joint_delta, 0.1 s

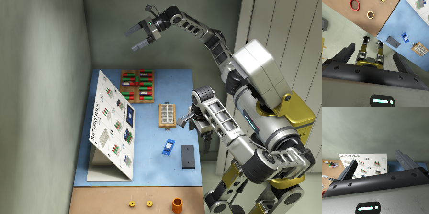R joints 95 99 -53 105 90 -68 13, 419 -507 426, 90 -4 -43, -6 -100 -5, 110. L joints 126 19 -87 96 -54 100 -99, 341 23 335, 0 0 -100, 0 -100 0, 110. Torso joints 409. Base. Camera 831 918 1484, -26 -67 -70, -93 36 0

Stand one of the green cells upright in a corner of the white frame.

R556505456499505406474500 B500500500
